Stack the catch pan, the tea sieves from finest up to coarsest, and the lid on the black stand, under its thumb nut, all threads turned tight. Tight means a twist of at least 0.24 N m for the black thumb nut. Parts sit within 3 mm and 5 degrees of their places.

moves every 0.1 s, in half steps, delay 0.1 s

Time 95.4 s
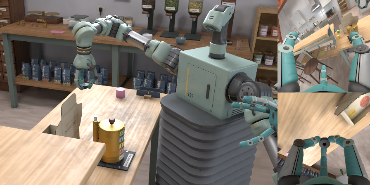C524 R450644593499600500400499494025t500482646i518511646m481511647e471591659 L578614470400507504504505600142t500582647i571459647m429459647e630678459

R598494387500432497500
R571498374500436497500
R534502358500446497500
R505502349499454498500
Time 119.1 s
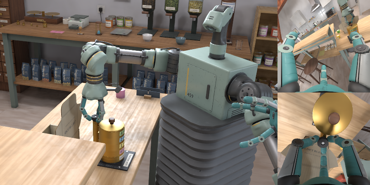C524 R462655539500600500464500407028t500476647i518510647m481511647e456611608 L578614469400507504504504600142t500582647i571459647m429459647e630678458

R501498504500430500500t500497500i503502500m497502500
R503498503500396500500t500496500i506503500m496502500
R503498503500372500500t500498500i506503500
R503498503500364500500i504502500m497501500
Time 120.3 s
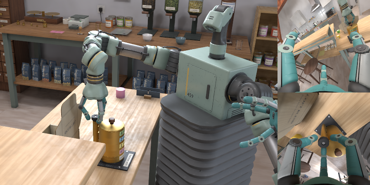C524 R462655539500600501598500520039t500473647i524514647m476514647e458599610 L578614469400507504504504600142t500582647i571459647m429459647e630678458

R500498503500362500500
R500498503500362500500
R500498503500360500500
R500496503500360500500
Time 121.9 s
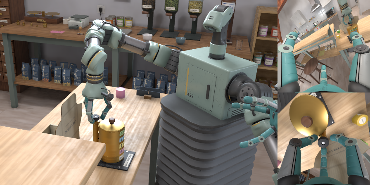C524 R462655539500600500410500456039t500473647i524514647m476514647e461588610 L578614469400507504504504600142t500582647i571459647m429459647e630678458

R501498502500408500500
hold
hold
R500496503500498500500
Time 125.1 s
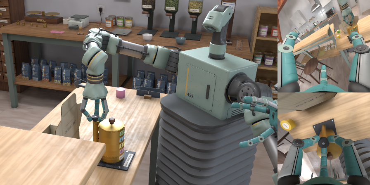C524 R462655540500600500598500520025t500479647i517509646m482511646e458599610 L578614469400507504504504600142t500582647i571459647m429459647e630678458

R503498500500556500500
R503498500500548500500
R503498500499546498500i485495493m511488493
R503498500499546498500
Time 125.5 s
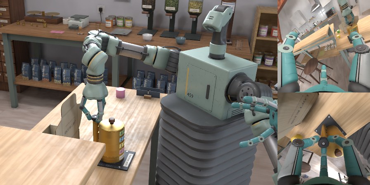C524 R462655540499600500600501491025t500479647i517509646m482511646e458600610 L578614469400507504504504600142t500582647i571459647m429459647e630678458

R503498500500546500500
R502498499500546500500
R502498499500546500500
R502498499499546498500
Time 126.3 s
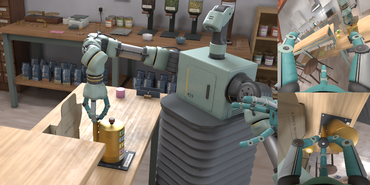C524 R462655540500600501578500437025t500478647i517510646m481510646e457603609 L578614469400507504504504600142t500582647i571459647m429459647e630678458

R500498500500630500500
R499498498498638501500
R497498500498640501500e495536494
R498498501498632501500
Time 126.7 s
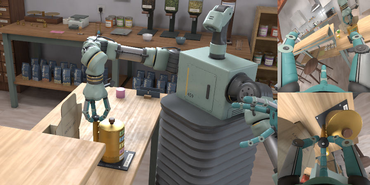C524 R462655539500600501513501401025t500478647i516510646m481510646e456608608 L579614469400507504504504600142t500582647i571459647m429459647e630678458

R498498501500594500500i487494494m513490493
hold
hold
hold
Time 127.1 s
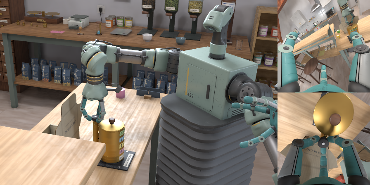C524 R462655539501600501462501408025t500478647i517510646m481510646e456611607 L579614469400507504504504600142t500582647i571459647m429459647e630678458

hold
Rt500506498i493497497m507495497
R498498501498496501500t500499500i499500500m501500500
R500498503498486501500t500499500i501501500m499501500
R500498503498468501500t500498500i502502500m498501500
R500498503499434498500t500497500i503502500m497502500
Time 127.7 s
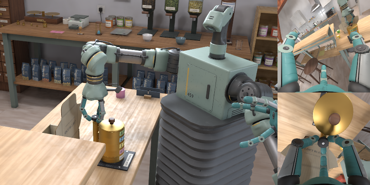C524 R462655539500600500466500406029t500476647i518510647m480511647e456610608 L579614469400507504504504600142t500582647i571459647m429459647e630678458

R501498502499400498500t500496500i505503500m496503500
R503498503500378500500t500497499m497502500
R504498505500370500500t500499499
R504498505500368500500
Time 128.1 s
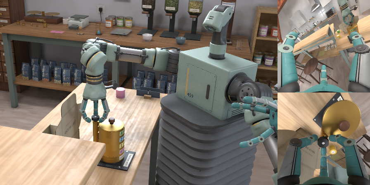C524 R462655539500600500524500403038t500472647i523513647m477513647e457606609 L578614469400507504504504600142t500582647i571459647m429459647e630678458

R503496503500368500500
R500496503500368500500
R500496503500368500500
R501498504500368500500
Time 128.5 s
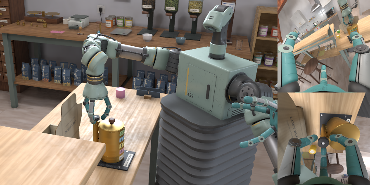C524 R462655539500600501587500450038t500472646i523514647m476513647e457602609 L578614469400507504504504600142t500582647i571459647m429459647e630678458

R501498504500368500500
R501498504500368500500
R501498504500368500500
R501498504499368498500
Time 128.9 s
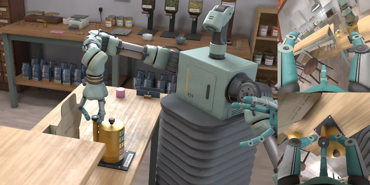C524 R462655539500600501596500528038t500472646i523514647m476513647e458598609 L578614469400507504504504600142t500582647i571459647m429459647e630678458

R501498504499368498500
R501498504500368500500
R500498503498368501500
R500496503500368500500
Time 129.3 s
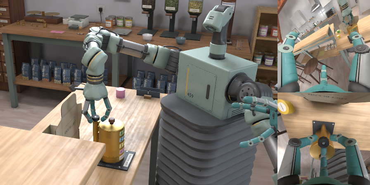C524 R462655540500600500546500589038t500472646i523514647m476513647e459595610 L578614469400507504504504600142t500582647i571459647m429459647e630678458

R500498503500376500500
R500496503500414500500
R500498503500456500500
hold
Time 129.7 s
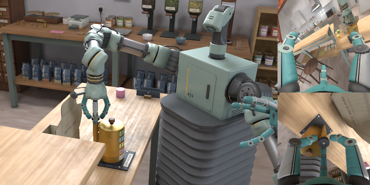C524 R462655539499600500482500598038t500472646i523514647m476513647e460593610 L579614469400507504504504600142t500582647i571459647m429459647e630678458

hold
hold
Rt500504500i496498500m504498500
R501498504499502498500i496497500m505498500
R501498504499504498500t500504500i496497500m505498500
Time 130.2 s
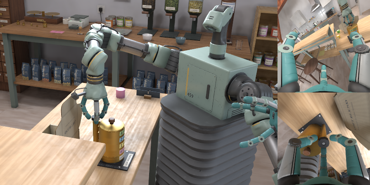C524 R462655539499600500479499598035t500474646i522513647m478512647e460593610 L578614469400507504504504600142t500582647i571459647m429459647e630678458

R500498503500506500500t500504500i495497500m505497500
R501498502500512500500t500504500i495497500m504497500
R501498502500524500500t500501500i498499499m501499499
R503498503498558501500t500509496i487493493m513492493
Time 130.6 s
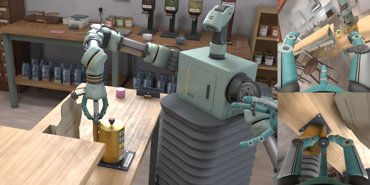C524 R462655540500600500484500599028t500478647i519511648m482511647e460593610 L578614469400507504504504600142t500582647i571459647m429459647e630678458

R503498503498592501500t500518491i475486484m524485485
R503498503498618501500t500524487i468483478m530481478
R501496502500626500500
R503496500500626500500i469485479
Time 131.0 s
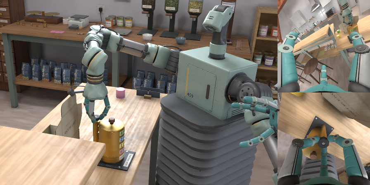C524 R462656540499600500538500592024t500479646i518509646m484511646e459596610 L578614469400507504504504600142t500582647i571459647m429459647e630678458

R503496500500626500500m528481479
R503496500498626501500
R503496500500626500500
R501496502500626500500
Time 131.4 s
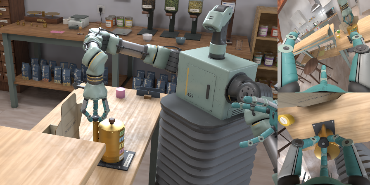C524 R462656540499600500592500540024t500479646i518509646m484511646e458598610 L578614469400507504504504600142t500582647i571459647m429459647e630678458

R500496500500624500500
R500496500500606500500i468486478m527480479
R501496502498586501500
R501496502500572500500
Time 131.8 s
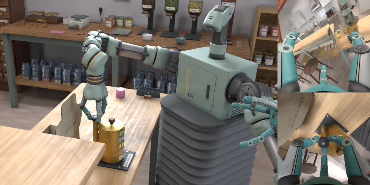C524 R462656539500600501596500471023t500479646i518509646m485511646e458601609 L579614469400507504504504600142t500582647i571459647m429459647e630678458

R501496502500566500500m525479480
R501496502500566500500
R501496502500564500500
R501496502498564501500
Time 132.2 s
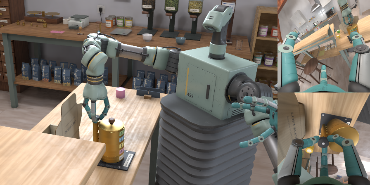C524 R462656539500600501576501435023t500479646i518508646m485511646e457603609 L578614469400507504504504600142t500582647i571459647m429459647e630678458

R501496502500562500500i467488479m524478480
R501496502500550500500
R501496502500536500500
R503496503500526500500m523477480
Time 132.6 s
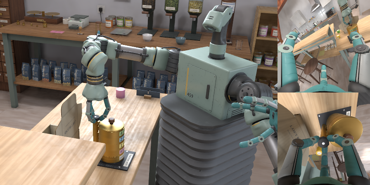C524 R462656539500600501549501413023t500479646i519508646m486512646e457605608 L578614469400507504504504600142t500582647i571459647m429459647e630678458

R503496503500524500500
R503496503500524500500i466489478m522476480
R503496503500524500500
R503496503498522501500
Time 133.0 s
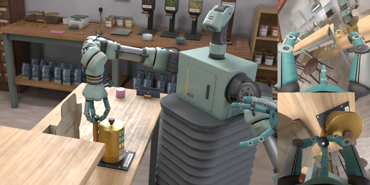C524 R462656539500600501538501407023t500479646i518508646m486512646e457605608 L578614469400507504504504600142t500582647i571459647m429459647e630678458

R503496503498522501500i466490478m522475480
R503496503500522500500
R501496502500524500500
R501496502500524500500t501523487i467490479m521474480
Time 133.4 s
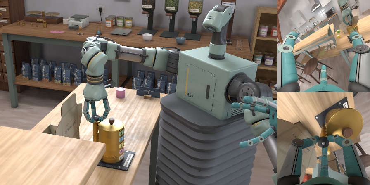C524 R462656539500600501525501403023t500479646i518509646m486512646e457606608 L578614469400507504504504600142t500582647i571459647m429459647e630678458

R503496503500524500500
R503496503500524500500
R503498503500496500500t501524487m520473480
hold
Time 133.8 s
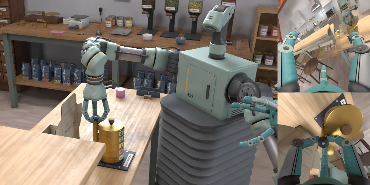C524 R462656539500600501514501401023t500479646i517509646m486512645e457607608 L578614469400507504504504600142t500582647i571459647m429459647e630678458

hold
hold
hold
R500496503500500500500t501516493i479491489m516482488
Rt500504499i495498498m504495498
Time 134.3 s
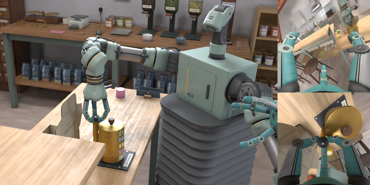C524 R462656539500600501521501402023t500479646i516510646m485511646e457606608 L578614469400507504504504600142t500582647i571459647m429459647e630678458

Rt500499500i501500500m499500500
R501496504t500498500i501501500m498501500
R501488504t500497499i502502499m497501499
R500476506498500501500t500495500i505503500m494502500
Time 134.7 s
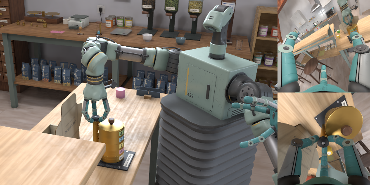C524 R462655539500600501521501402028t500476646i519511646m483512646e457606608 L579614469400507504504504600142t500582647i571459647m429459647e630678458

R495456515497496505500t500488500i512507500m485506500
R491440529495492510500t500491501m488505501
R483422554493486516500t500494500
R477414575494480524500
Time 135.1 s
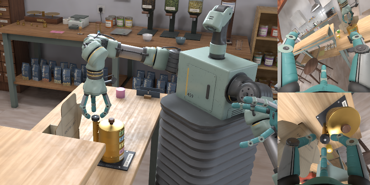C524 R461648542496600499524500403052t500465647i529517646m471517646e458600613 L578614469400507504504504600142t500582647i571459647m429459647e630678458

R469412595492474531500
R463414608493468538500
R459416615494466539500
R460420613495466541500
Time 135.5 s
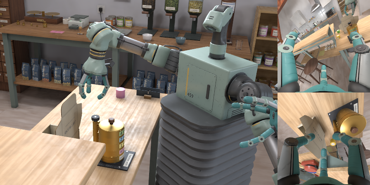C524 R454633558478597492539501408055t500464646i531518646m470518647e462591634 L579614469400507504504504600142t500582647i571459647m429459647e630678458

R464430602497470537500
R472440587499476533500
R480456562501482523500
R485468541502488517500
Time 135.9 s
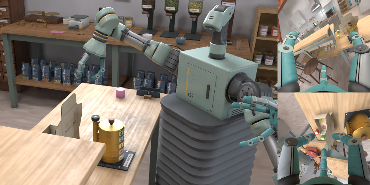C524 R447620576458589484555511417055t500464646i531518646m470518647e468590652 L578614470400507504504505600142t500582647i571459647m429459647e630678458

R494482521
hold
hold
R501498502
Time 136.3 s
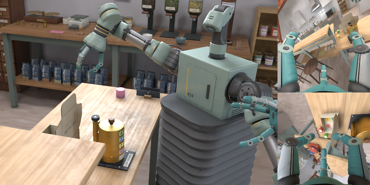C524 R446618578455588483557513419055t500464646i531518646m470518647e470590654 L578614469400507504504504600142t500582647i571459647m429459647e630678459

hold
hold
hold
hold
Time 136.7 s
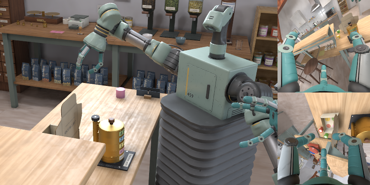C524 R446618578455588483557513419055t500464646i531518646m470518647e470590654 L578614469400507504504504600142t500582647i571459647m429459647e630678458

hold
hold
